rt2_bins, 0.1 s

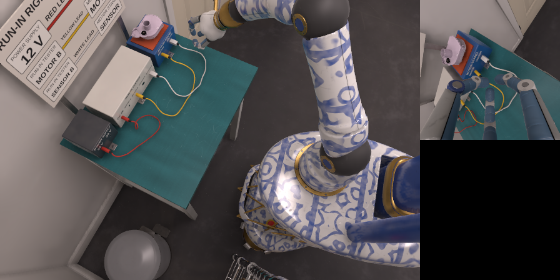R 550 -335 139, 61 -10 -79, -77 17 -61, 16, tips 0 -10 142, 16 10 146, -16 9 147. Base. Camera 291 287 1021, 11 -30 -95, -96 -29 -2

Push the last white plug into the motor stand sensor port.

0 119 129 135 128 128 128 163 128 121 129 132 130 128 124 130 128 128 128 128
